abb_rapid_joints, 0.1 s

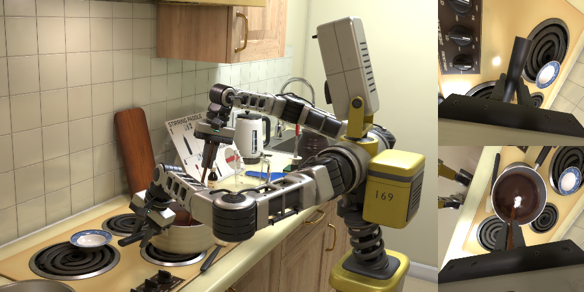R joints 105 -5 -82 68 -81 91 -60, 445 127 240, 10 17 -98, 70 69 19, 9. L joints 67 80 -68 109 -108 71 122, 465 402 93, 41 4 -91, 91 2 41, 23. Torso joints 466. Base. Camera -375 1341 673, 52 -81 -25, -83 -55 4
T_ROB_R: MoveAbsJ [105.4,-5.2,-81.7,67.6,-81.3,90.8,-59.9], vmax, fine, tool0;
T_ROB_R: g_MoveTo 8.7;
T_ROB_L: MoveAbsJ [66.9,80.3,-67.7,109.2,-108.0,70.5,122.1], vmax, fine, tool0;
T_ROB_L: g_MoveTo 22.9;
Set_torso [465.9];
Set_base [0.0,0.0,0.0];

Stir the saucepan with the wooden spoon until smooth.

T_ROB_R: MoveAbsJ [104.8,-6.9,-81.6,66.5,-82.8,87.7,-60.0], vmax, fine, tool0;
T_ROB_R: g_MoveTo 0.0;
T_ROB_L: MoveAbsJ [66.9,80.2,-67.7,109.2,-108.0,70.5,122.4], vmax, fine, tool0;
T_ROB_L: g_MoveTo 17.3;
Set_base [-0.1,0.0,0.0];
